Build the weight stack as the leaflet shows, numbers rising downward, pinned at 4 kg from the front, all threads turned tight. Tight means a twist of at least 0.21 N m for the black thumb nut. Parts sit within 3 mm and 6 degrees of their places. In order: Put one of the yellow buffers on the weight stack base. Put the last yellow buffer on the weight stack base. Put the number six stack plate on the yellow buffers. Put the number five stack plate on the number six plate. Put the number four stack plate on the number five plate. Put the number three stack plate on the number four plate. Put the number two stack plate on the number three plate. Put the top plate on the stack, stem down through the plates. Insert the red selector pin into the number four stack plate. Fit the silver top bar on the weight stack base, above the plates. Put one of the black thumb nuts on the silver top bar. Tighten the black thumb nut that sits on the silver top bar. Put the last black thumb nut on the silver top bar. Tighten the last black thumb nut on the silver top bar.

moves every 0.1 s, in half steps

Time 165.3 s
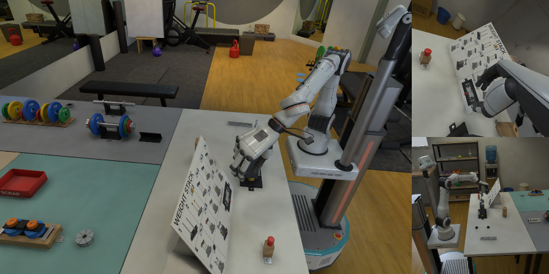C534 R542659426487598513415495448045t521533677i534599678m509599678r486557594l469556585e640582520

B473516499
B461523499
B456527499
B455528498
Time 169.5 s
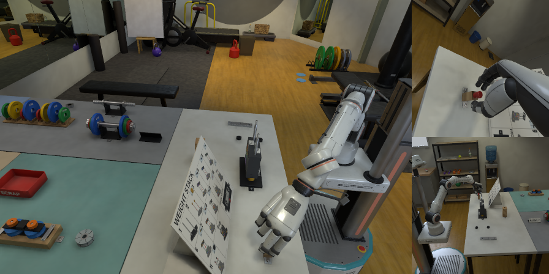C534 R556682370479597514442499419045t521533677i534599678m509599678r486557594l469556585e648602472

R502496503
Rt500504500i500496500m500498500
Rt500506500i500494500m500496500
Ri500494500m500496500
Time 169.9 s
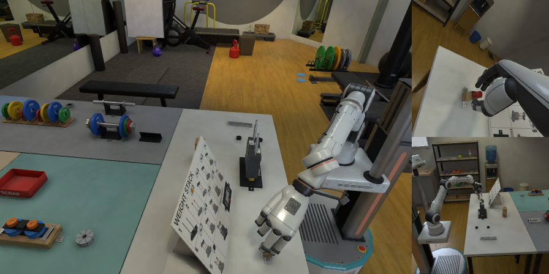C534 R556681370479597514442499419037t521538677i534595678m509596678r486557594l469556585e648602472

Rt500504500i500494500m500496500
Rt500504500i500494500m500496500
Rt500504500i500494500m500496500
Rt500504500i500494500m500496500
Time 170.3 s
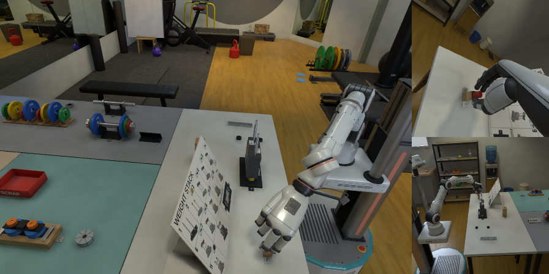C534 R556681370479597514442499419027t522542677i534588678m509592678r486557594l469556585e648602472

Rt500504500i500494500m500496500
Rt500504500i500494499m500496500
Rt500504500i500494499m500496500
Rt499504500i500494500m500496500
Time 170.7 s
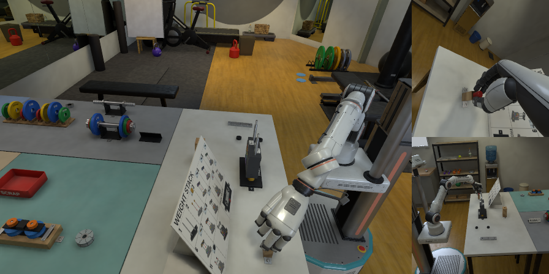C534 R556681370479597514442499419016t522546677i534580678m509586678r486557594l469556585e648602472

Rt500499500i500501500m500495500
Ri500502500m500495500
Rt501506498i499496499m500499499
Rt501516496i499491498m500498498r500500496l501500497
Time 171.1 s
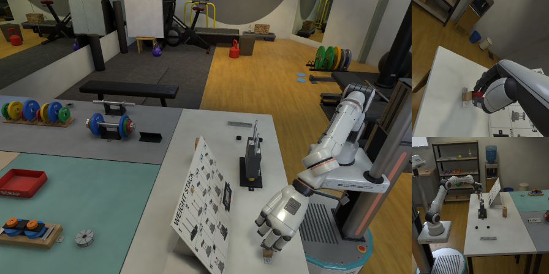C534 R556681370479597514442499419015t522545677i534580678m509583678r486557594l469556585e648602472

Rl501501496
R501496502t501515496m500494497r500500496
R501488502t501515495i498492497m499492496r500500496l501501496
R501476502t501516495i497491497m499491496r500500496
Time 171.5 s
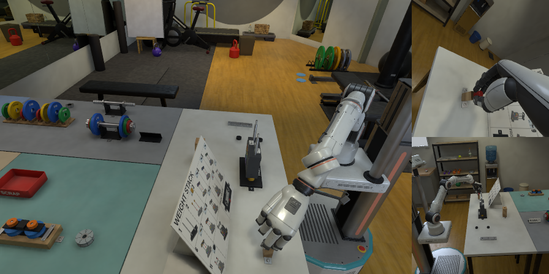C534 R556680370479597514442499419010t522550676i534578678m509585677r486557588l470557579e648602472

R501460502t501517495r500501496l501501497
R501448502r500501496l500501497
R501438502t502518495r499501496l500501497
R501434502t502518494i498491496m500491496r499501496l500501497
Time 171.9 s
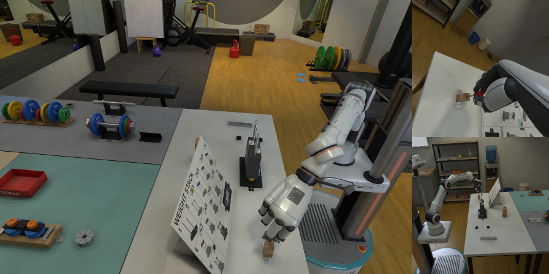C534 R556669370479597514442499419010t521550676i534578678m508585677r486558583l470558575e648601473

R501446502t502519494i498490496m500490496l500501497
R501466502r500502498l500501497
R503484501t502521493i497489496m500489496r500502498
Rm500489495
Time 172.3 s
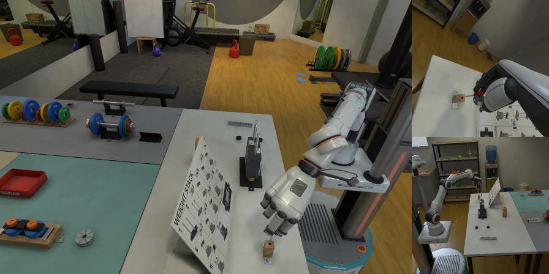C534 R556662370479597514442499419010t521550676i534577678m509585678r486560580l469559572e648601473

Rr499502499
R502498503t502522493m499488495
R503498501499500498500t503523492i497488495
R513494490492500498500
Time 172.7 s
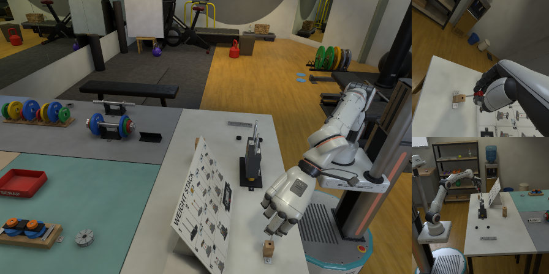C534 R556663370479597513442499419009t521550676i533577678m508584677r485561579l469560572e648601473

R528492480482498497500
R541488467470496496500
R549490461460498495500
R553496460453502495500
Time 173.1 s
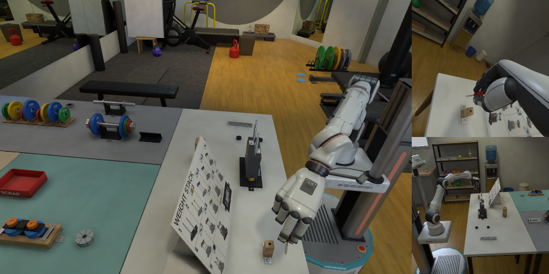C534 R565661361483598490442481420009t521550676i533577678m508584677r485561579l469560572e653595478

R553502463447506496500
R546508476448510497500
R540514489451512498500
R534518503452514497500
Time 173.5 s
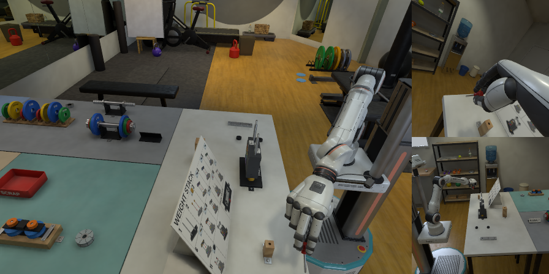C534 R574662354482588456436455437009t521550676i533577678m508584677r485561579l469560572e660589486

R534520515452518497500
R534518527454522496500
R531520542455526494500
R523518556455528494500t502522492
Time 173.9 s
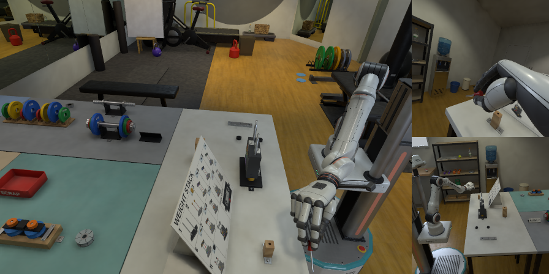C534 R580665360474568432426440469009t521550676i533577678m508584677r485561579l469560572e665586490

R517516566458530492500
R509514573462534490500
R504514583465538488500
R498518593467542487500
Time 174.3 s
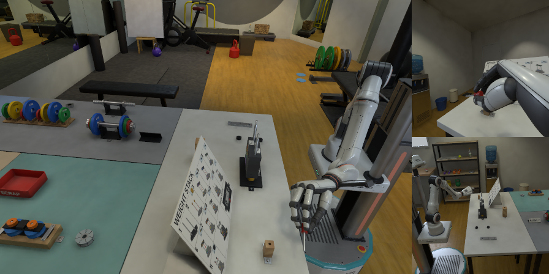C534 R581667377459549423418443507009t521550676i533577678m508584677r485561579l469560572e668585491

R494518598470542487500
R493520601472544488500
R495518604473546490500
R497520608476548491500
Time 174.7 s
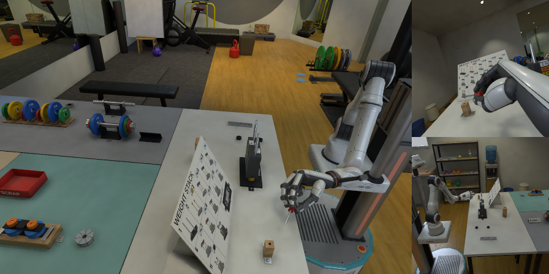C534 R579671400438538431423455545009t521550676i533577678m508584677r485561579l469560572e671584490

R499520611476548491500
R503520611477548492500
R508518606478548494500
R516518608478548494500
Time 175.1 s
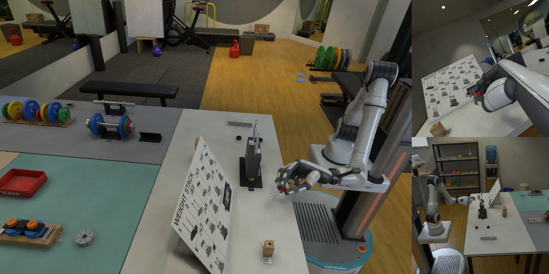C534 R579674422421532447439468572009t521550676i533577678m508584677r485561579l469560572e673584489

R522516607478550494500
R528516606477550497500
R534516605478552498500
R539516600479552500500
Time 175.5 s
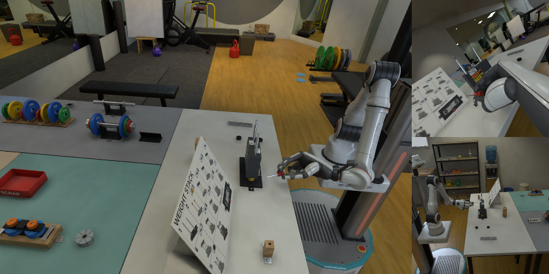C534 R586678450407528477473485595009t521550676i533577678m508584677r485561579l469560572e674584489

R544514597479552500500
R540512586482548501500
R530512573485544502500
R506510552488534502500
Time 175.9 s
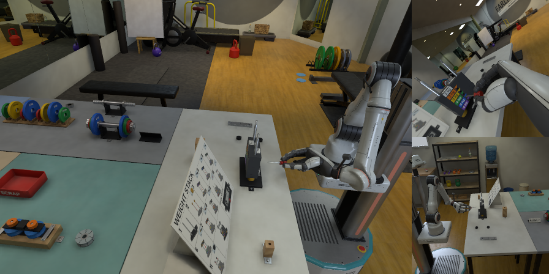C534 R593680467404526502502496600009t521550676i533577678m508584677r485561579l469560572e674585488

R488506535492522502500
R487502517t501522493
R497500506500504500500
hold
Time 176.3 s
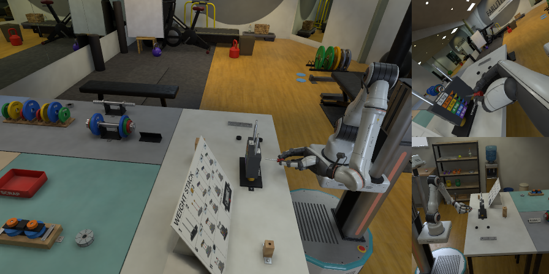C534 R591681472404526511512500599009t520550676i533577678m508584677r485561579l469560572e672585487

hold
R490500499499498498500
R480500498498498497500
R476500498498498497500
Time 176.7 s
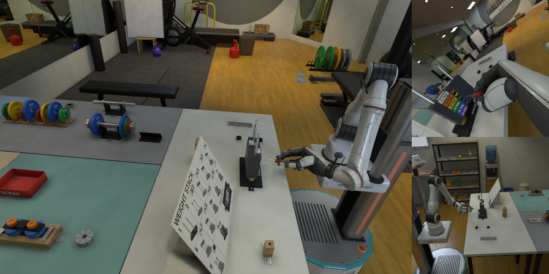C534 R588681471404527510511500599009t520550676i533577678m508584677r485561579l469560572e671585487

R476500498500496496500
R479500500
R483498503
R486500503
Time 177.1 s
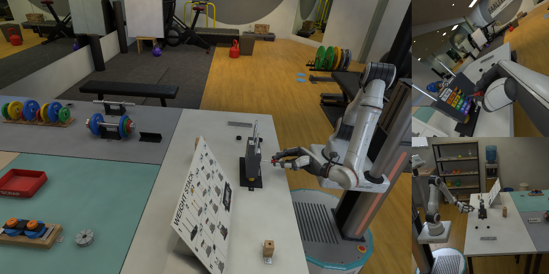C534 R584681471405529509509500600009t520550676i533577678m508584677r485561579l469560572e670585488

R489500504
R490498503
R492498502
R494498501
